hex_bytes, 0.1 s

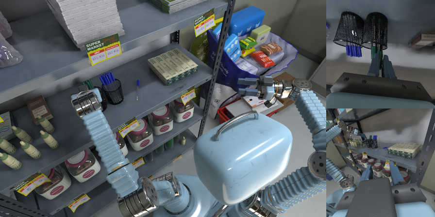R 317 608 601, -98 8 20, 20 -3 98, 50. L -330 579 546, -39 55 74, -90 -6 -42, 13. Camera 1620, -2 78 62, 100 3 0

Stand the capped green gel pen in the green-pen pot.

80080080080080080078D8228028237FE81D7F8FFF
